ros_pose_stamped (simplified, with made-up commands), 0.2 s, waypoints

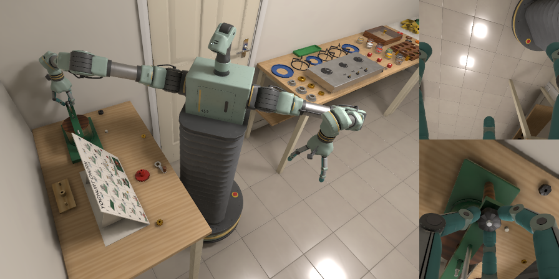R 108 -772 182, 0 0 -100, -67 74 0, 25, tips 0 -21 146, 18 10 147, -17 11 146. L 241 440 287, 1 0 -100, 0 -100 0, 142, tips 0 82 147, 71 -41 147, -71 -41 147. Base. Camera 994 133 1113, -67 -11 -73, -23 97 7
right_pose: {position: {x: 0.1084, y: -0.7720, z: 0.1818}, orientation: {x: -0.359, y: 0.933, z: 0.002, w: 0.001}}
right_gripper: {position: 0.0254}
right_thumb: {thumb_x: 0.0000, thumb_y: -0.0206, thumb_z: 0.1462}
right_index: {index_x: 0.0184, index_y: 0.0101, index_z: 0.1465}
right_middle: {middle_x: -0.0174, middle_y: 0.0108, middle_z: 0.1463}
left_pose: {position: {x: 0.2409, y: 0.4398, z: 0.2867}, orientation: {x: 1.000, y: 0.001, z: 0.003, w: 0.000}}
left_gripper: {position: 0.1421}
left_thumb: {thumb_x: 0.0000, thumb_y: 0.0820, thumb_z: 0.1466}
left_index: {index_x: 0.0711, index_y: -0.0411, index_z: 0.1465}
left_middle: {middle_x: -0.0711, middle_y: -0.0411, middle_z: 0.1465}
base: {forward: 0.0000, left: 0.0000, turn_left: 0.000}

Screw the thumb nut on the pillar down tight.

right_pose: {position: {x: 0.1086, y: -0.7717, z: 0.1828}, orientation: {x: -0.360, y: 0.933, z: 0.002, w: 0.001}}
right_gripper: {position: 0.0293}
right_thumb: {thumb_x: 0.0000, thumb_y: -0.0233, thumb_z: 0.1465}
right_index: {index_x: 0.0209, index_y: 0.0114, index_z: 0.1468}
right_middle: {middle_x: -0.0199, middle_y: 0.0118, middle_z: 0.1464}
left_pose: {position: {x: 0.2411, y: 0.4399, z: 0.2867}, orientation: {x: 1.000, y: 0.002, z: 0.000, w: 0.000}}
base: {forward: -0.0007, left: 0.0003, turn_left: 0.000}
